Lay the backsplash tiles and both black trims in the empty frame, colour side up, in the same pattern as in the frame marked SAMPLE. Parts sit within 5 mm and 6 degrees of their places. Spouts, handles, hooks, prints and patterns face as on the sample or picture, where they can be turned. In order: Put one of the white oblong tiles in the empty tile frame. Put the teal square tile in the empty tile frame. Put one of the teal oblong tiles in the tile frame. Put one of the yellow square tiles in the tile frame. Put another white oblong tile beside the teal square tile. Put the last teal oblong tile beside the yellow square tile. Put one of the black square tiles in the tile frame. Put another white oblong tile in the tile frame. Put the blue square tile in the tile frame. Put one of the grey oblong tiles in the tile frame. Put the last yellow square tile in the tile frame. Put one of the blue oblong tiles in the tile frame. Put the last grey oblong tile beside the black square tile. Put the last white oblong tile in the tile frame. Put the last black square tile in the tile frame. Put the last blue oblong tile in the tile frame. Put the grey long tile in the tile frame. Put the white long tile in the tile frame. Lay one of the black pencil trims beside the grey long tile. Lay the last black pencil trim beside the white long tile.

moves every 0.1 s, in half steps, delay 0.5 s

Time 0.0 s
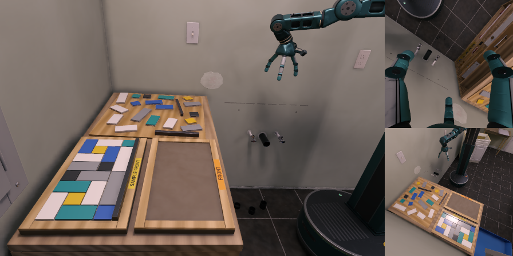C529 R618580545500600500401500485148t500416653i573542653m427542653e660502522

hold
R493504496501504502500t500506500i495497500m505497500
R481512493504508507500t500512500i490494500m510494500
R469522485506516514500t500511500i490494500m510494500
R456528480507524521500t500509500i491495500m509495500
R451530474508528525500t500506500i491495500m509495500e502544484
R454528471506530524500t500505500i491495500m509495500e506556479
R457526469504530522500t500505500i491495500m509495500e512552480
R461526469504530522500t500507500i491495500m509495500e510552480
R464524465502532521500t500508500i491495500m509495500
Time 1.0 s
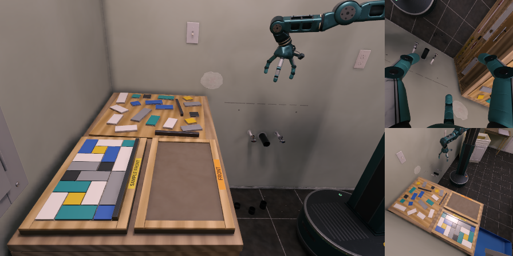C529 R613583543493600503400494493128t500427653i562536653m438536653e660506520

R469522462500534523500t500508500i490494500m510494500
R474520460496534522500t500508500i490494500m510494500
R480518459495534519500t500508500i491495500m509495500
R483516456493534517500t500508500i496497500m504497500
R490516454493534517500t500508500i497498500m503498500
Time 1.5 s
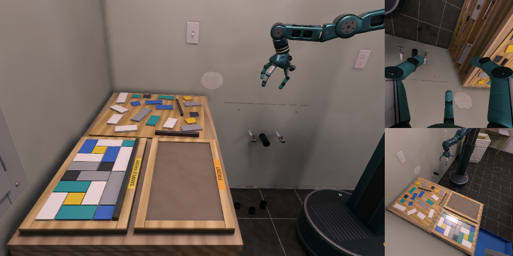C529 R602590536476596513405474519102t500437653i549529653m451529653e662518515

R495514449491534516500t500500499i498499499m502499499
R502514447488534513500t500507498i489493497m511493497
R507510444484534512500t500503500i499500500m501500500
R513510444483534510500t500505501
R521508439481532507500t500503501i505503501
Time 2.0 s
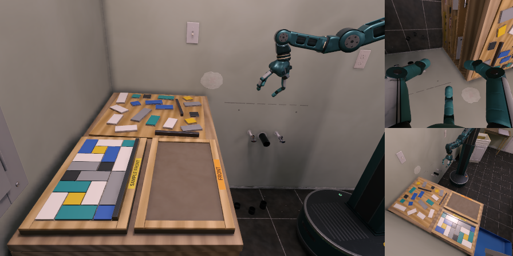C529 R596594525465592518421460547075t500450653i538522653m462522653e666531510

R526506437479532507500t500502500
R533506434478532504500
R539504432477530502500
R544500431475530499500
R551498429473528499500
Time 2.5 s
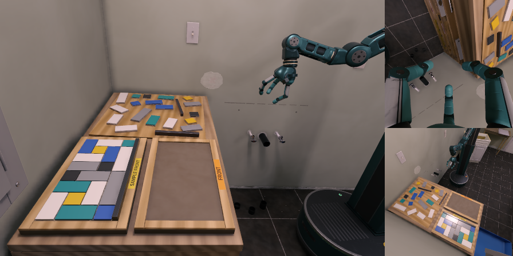C529 R597597511461590519444460573067t500456653i535520652m465520652e674544504

R557496427472526496500
R566492425471524492500
R562490432474522491500
R552492446477516492500
R534494466485510494500
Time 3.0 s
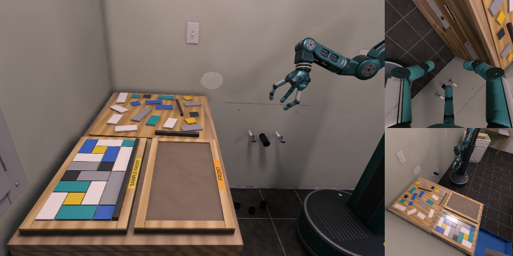C529 R607598494464592511468476592068t500458652i537521652m464521653e685556498

hold
hold
hold
hold
R500500500
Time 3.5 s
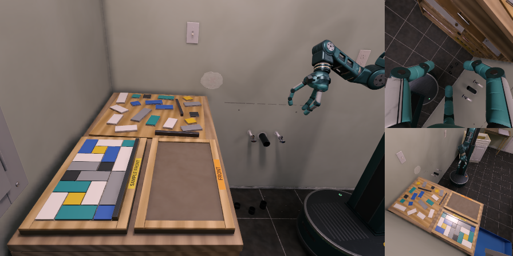C529 R623596477470595497484498599068t500458652i537521652m464521653e698564495

B505500500
B513500501
B524500502
B534500503
B543500504
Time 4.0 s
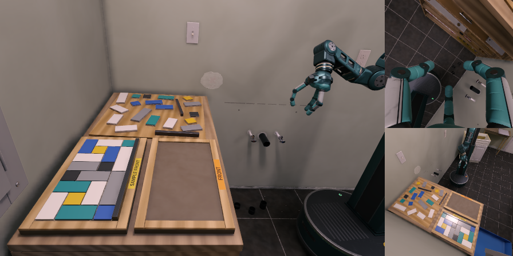C529 R623596476471596496485500599068t500458652i537521652m464521653e699565494

B551500505
B558500505
B564500505
B569500506
B571501507
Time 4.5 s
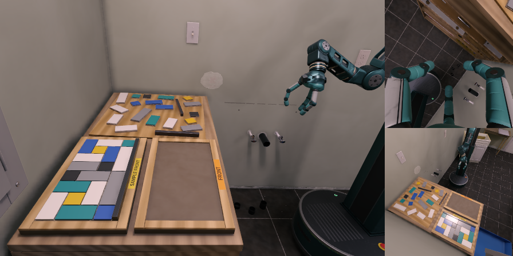C529 R614595474471595495485500599068t500458652i537521652m464521653e691565493

B573501507
B573501505
B572500503
B569500504
B565500505
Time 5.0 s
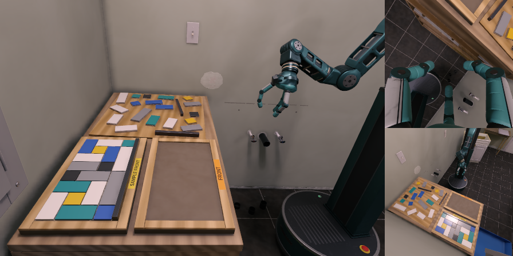C529 R582596467471596495483500599068t500458652i537521652m464521653e661565487

B560500506
B553500505
B544500504
B535500504
B526500502
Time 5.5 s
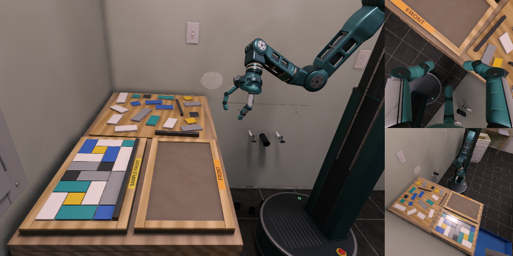C529 R546596457471596495481500598068t500458652i537521652m464521653e625565479

B517500502
hold
hold
hold
hold
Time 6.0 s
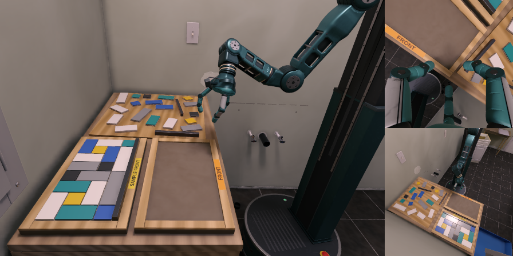C529 R523596450472596494480500598068t500458652i537521652m464521653e599565473

hold
hold
B501500499
B505500490
B512500475
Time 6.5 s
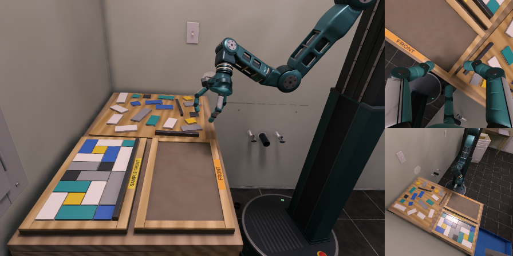C529 R521596450471596494480500598068t500458652i537521652m464521653e595565472

R499500502 B520499457
B527499443
R493504504 B532498433
B535498428
B535498427
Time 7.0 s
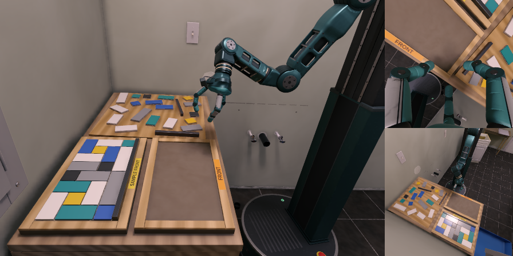C529 R520595451471596495481500598068t500458652i537521652m464521653e595565473

B533498433
B528498441
B522499455
B514499472
R501498496 B506500488
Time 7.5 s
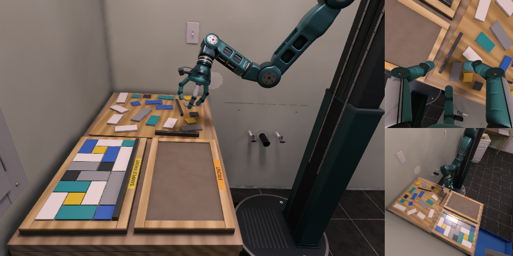C529 R504596477471596500500500600068t500458652i537521652m464521653e581565484

B505500488
B511499475
B519499456
R495504505 B526498442
R492506508 B530498433
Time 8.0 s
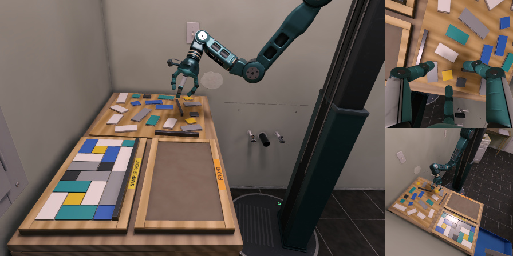C529 R493596505472596505519500598068t500458652i537521652m464521653e571565496

B533498429
R501500502 B532498432
B529498437
B523498447
B516499464
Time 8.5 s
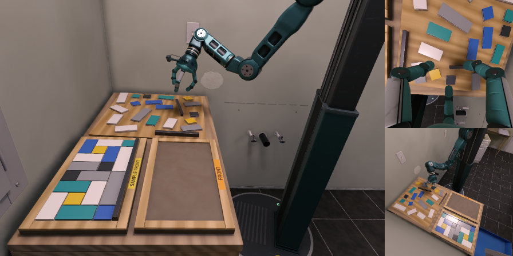C529 R490595524472596510533500595068t500458652i537521652m464521653e566565504

R501500496 B508499482
hold
R502496492
R502496494
hold
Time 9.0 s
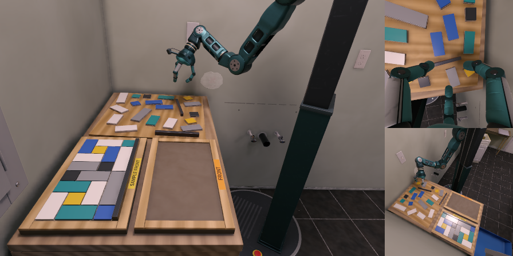C529 R490596559475596515553500585068t500458652i537521652m464521653e560565523

hold
hold
hold
hold
R481488493504498501500 B500500500
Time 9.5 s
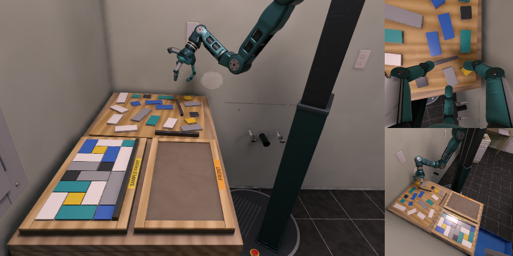C529 R491595560475596516554500584068t500458652i537521652m464521653e559565525

R458474488508496502500
R428458482513494506500
R411450478517492507500
R401444475519492507500
R402440473519492507500
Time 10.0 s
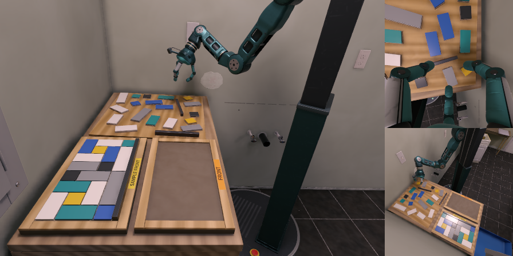C529 R490596560475596516554500584068t500458652i537521652m464521653e559565525

R404440474519492507500
R403442475518490509500
R401442475518490509500
R401442475519490507500
R401442475519492507500
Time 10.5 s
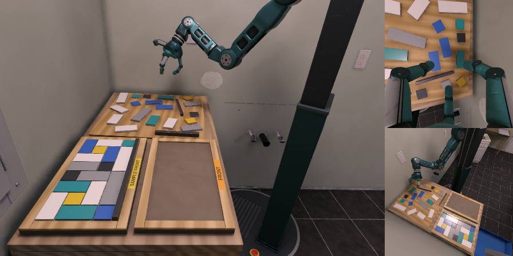C529 R470584555470591527549491587068t500458652i537521652m464521653e548560524

R401442475518492509500
R401440475518490509500
R403440475519490507500
R403442475519492507500
R405444476516492509500
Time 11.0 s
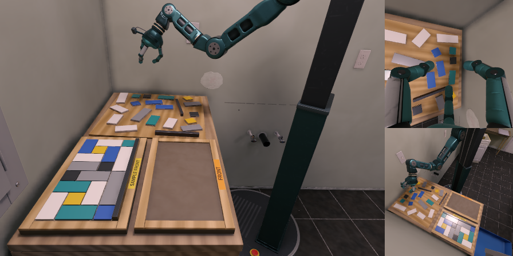C529 R445569549461584538543480588068t500458652i537521652m464521653e531548521

R422454481514492508500
R444466487511494505500
R471482492
R490492497501498502500
R499500502
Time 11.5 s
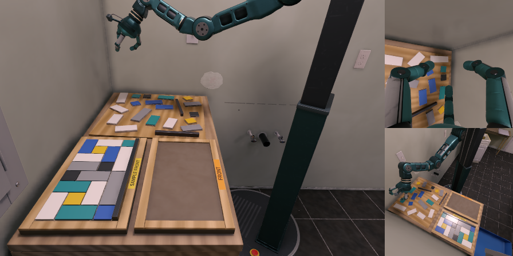C529 R419554542453574548538468587068t500458652i537521652m464521653e515528516

hold
hold
hold
R500504500
R500512500e500510500
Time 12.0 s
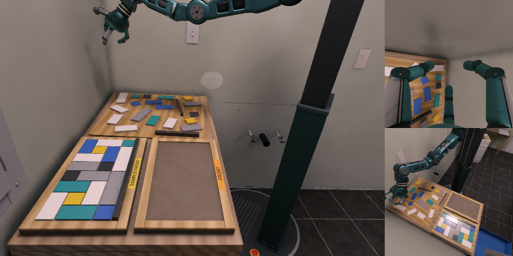C529 R409547539449569551536464586068t500458652i537521652m464521653e508513513

R502520501e500522500
R502530501e500532500
R500536500e500534500
R500544500e500538500
R500546500e500538500
R500540500e500536500
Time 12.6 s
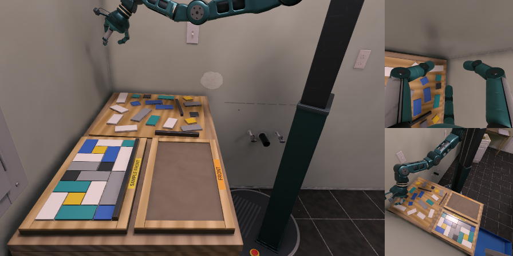C529 R409548540449569551536464586068t500458652i537521652m464521653e508514513

R500534500e498534499
R500532500e498534499
R500532500e498536499
R500536500e498538499
R500538500e498538499
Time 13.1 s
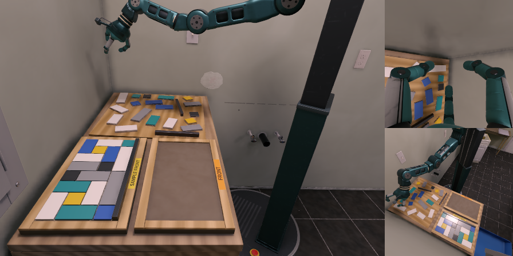C529 R409558540449569551536464586068t500458652i537521652m464521653e509523513

R500538500e500538500
R500536500e498538499
R500540500e500540500
R500538500e500538500
R500538500e500538500
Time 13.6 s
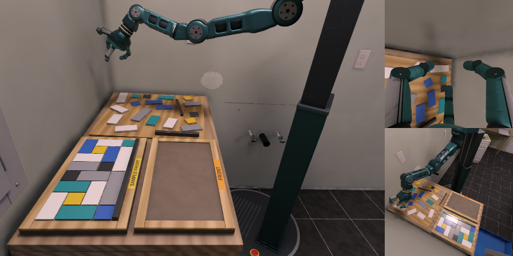C529 R409567540449569551536464586068t500458652i537521652m464521653e509532513

R500538500e500540500
R500540500e500542500
R500540500e500542500
R500540500e500542500
R500544500e500542500
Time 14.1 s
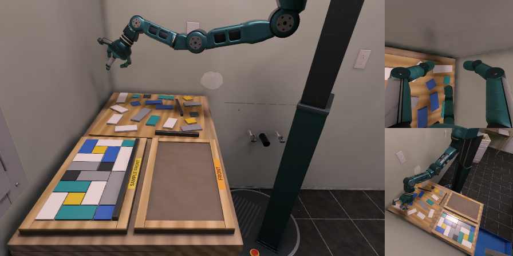C529 R409578540449569551536464586068t500458652i537521652m464521653e509542513

R500544500e500542500
R500542500e500542500
R500542500e500544500
R500544500e500544500
R502544501e500544500
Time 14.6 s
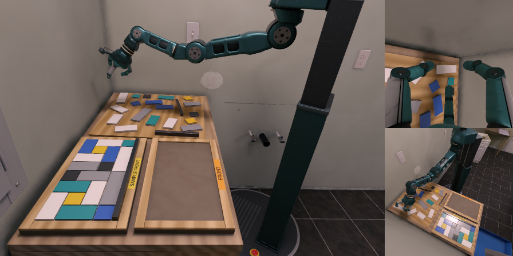C529 R409588540449569551536464586068t500458652i537521652m464521653e509553513

R502540501e500540500
R500536500e500536500
R500534500e498536499
R500538500e498540499
R500542500e500542500
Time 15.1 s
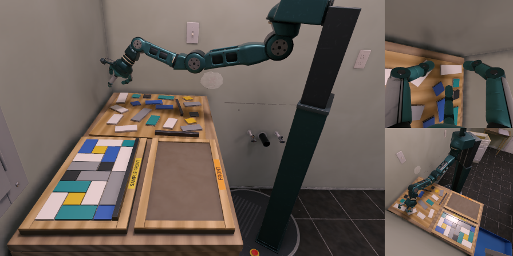C529 R409599540449569551536464586068t500458652i537521652m464521653e509564513

R500542500e500540500
R500538500e500538500
R500536500e498538499
R500538500e498540499
R500538500e498540499
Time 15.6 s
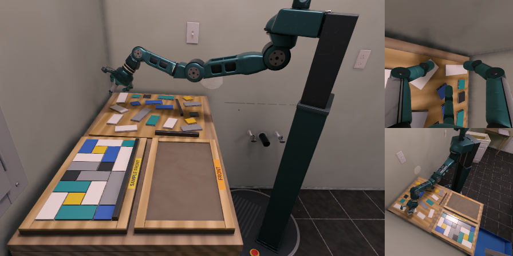C529 R409609540449569551536464586068t500458652i537521652m464521653e509574513

R500532500e498538499
R500522500e498530499
R500514500e500518500
hold
hold
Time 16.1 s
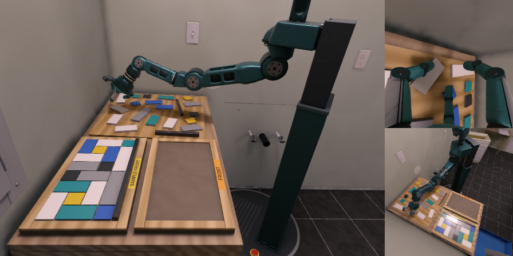C529 R409619540449569551536464586068t500458652i537521652m464521653e509584513

R502504501
R502518501501500498500
R500532500
R501536498
R501530498
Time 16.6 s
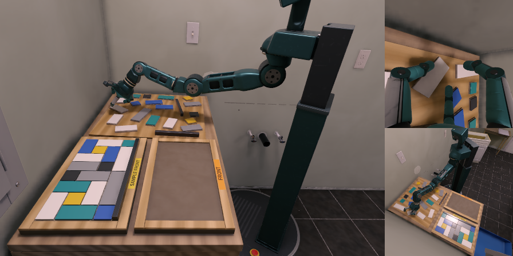C529 R409624540449569551536464586068t500458652i537521652m464521653e508590513

R500520500
R500514500t500503500i498499500m503498500
Rt500508500i493496500m508496500
R502508499t500512500i490494500m511494500
Rt500511500i490494500m506497500
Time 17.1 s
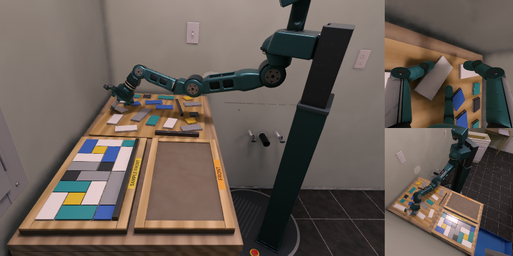C529 R409629540449570551536463586068t500458652i537521652m464521653e509592513

R502506499t500502499i498499499m504498498
Rt500504498i497498498m508495497
Ri497498497m510494496
Rt500508498i494496498m512493497
Rm511494497
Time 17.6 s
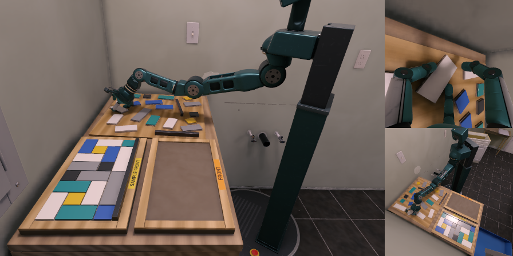C529 R409632540449569551536464586055t500464653i531518652m469518653e509593513

hold
R500494500e500490500
R500478500e500472500
R500458500e500456500
R500442500e500450500
